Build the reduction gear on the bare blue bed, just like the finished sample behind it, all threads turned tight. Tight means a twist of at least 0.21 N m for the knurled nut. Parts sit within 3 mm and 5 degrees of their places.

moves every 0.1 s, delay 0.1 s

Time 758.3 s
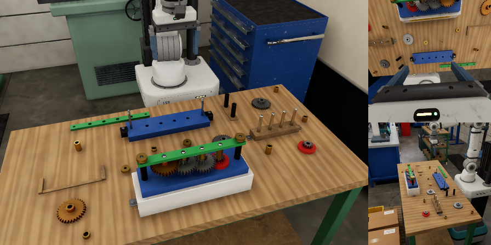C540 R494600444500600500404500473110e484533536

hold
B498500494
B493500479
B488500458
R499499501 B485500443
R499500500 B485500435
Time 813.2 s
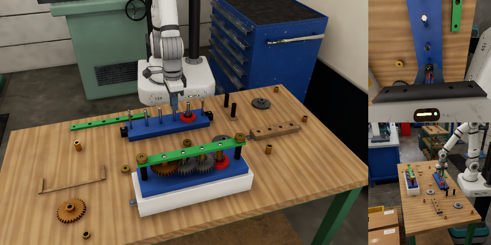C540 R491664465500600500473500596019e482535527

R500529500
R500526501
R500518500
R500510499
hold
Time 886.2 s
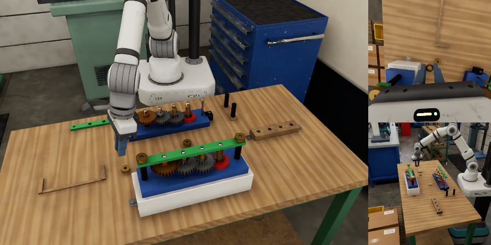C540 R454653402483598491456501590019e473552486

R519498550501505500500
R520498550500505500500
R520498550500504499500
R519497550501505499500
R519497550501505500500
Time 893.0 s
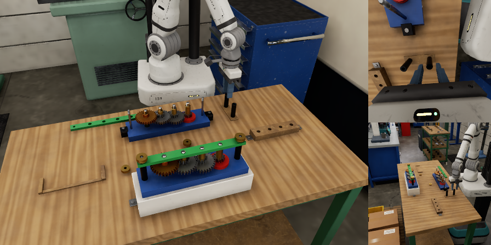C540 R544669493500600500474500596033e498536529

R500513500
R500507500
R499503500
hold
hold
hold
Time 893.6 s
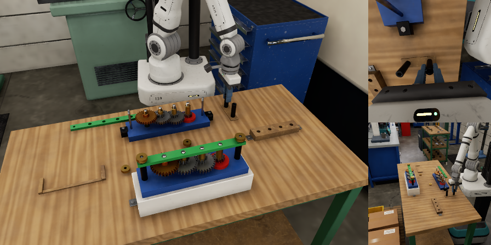C540 R544674493501600500474500596018e503538525

hold
R499491500
R499478500
R496464499
R489458496
R475464489
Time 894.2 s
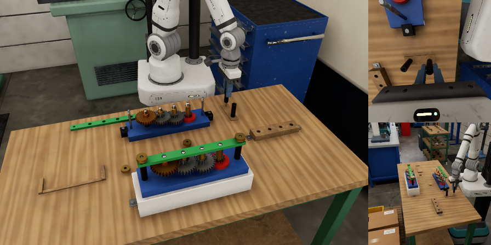C540 R543665493500600500474500596018e496536531

R461475483
R454485480
R451490480
R450492479
R450492479
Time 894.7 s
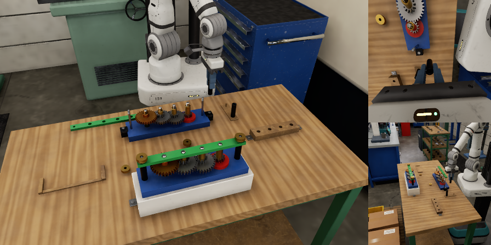C540 R523652485501600500474500596018e481534542

R450492479
R451492479
R450493478
R450493478
R450492478
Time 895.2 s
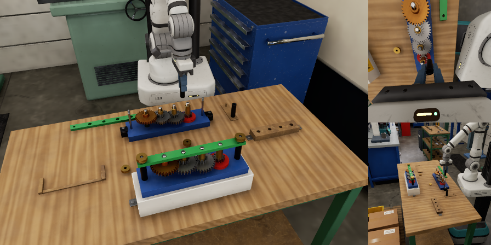C540 R496648473501600500474500596018e479534546

R450492479
R450492479
R450492478
R450493478
R452495479
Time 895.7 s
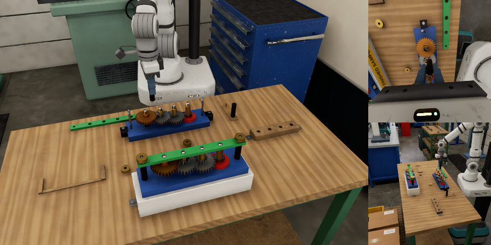C540 R470644462501600500474500596018e479534539

R461500483
R472505488
R485509493
R495511497
R500509500
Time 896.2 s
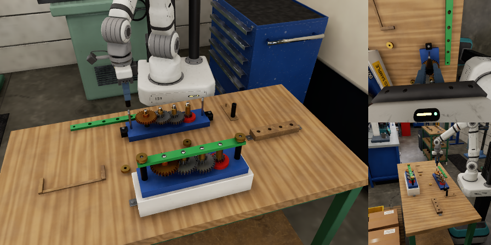C540 R452644454500600500474500596018e475535529

R501505500
hold
R500501500
hold
hold
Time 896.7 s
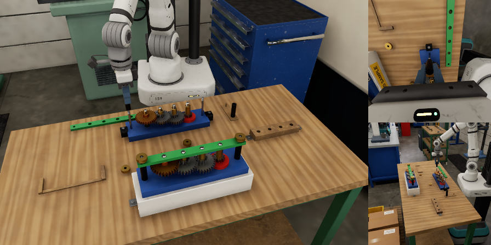C540 R452647454500600500474500596018e475535527

hold
R500502500
R500504500
R500505500
R500504500
R500504500
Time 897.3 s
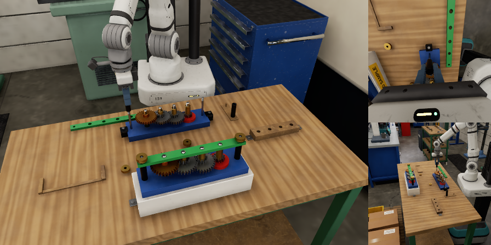C540 R452649454500600500474500596018e474535526

R500504500
R500504500
R500504500
R500505500
R500505500
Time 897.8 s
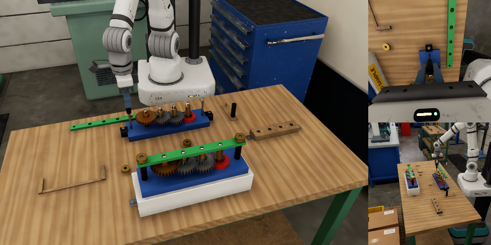C540 R452651454500600500474500596018e474535525

hold
hold
hold
R500509500
R500519500
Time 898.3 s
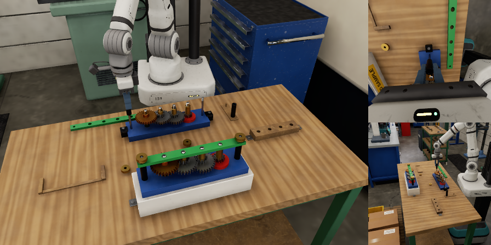C540 R452653454500600500474500596018e474536524

R500525500
R500526500
R500524500
R500521500
R501514500
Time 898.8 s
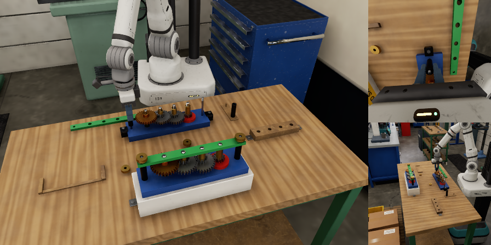C540 R452666454500600500474500596018e471538515

R501507500
R500503500
hold
hold
R500500500
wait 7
R500500500500500500513
hold
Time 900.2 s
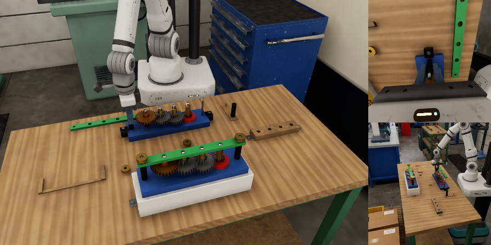C540 R452669454500600500474500596018e470539512

hold
hold
R500497500
R500488500
R501477500500500500503
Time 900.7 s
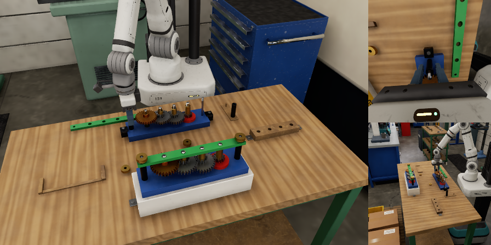C540 R452669454500600500474500596031e470539512

R502463501
R505455502
R516461504
R529474507
R541489509
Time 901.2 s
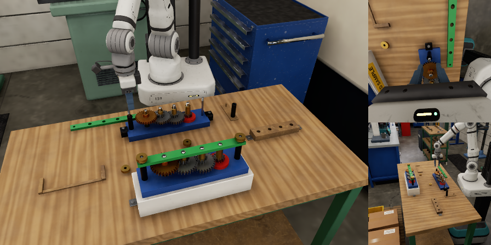C540 R455651455500600500474500596034e475535526

R548499511
R552503512
R553504512
R552504512
R552504512
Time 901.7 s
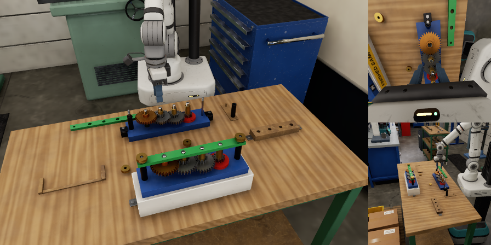C540 R481649461499600500474500596034e480534536

R553504512
R553504512
R553504512
R553504512
R553504512
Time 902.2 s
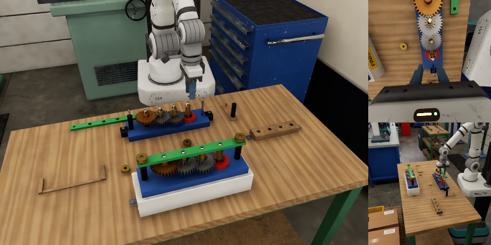C540 R509650467499600500474500596034e483534536

R553504512
R553504512
R552504512
R548506511
R540510508
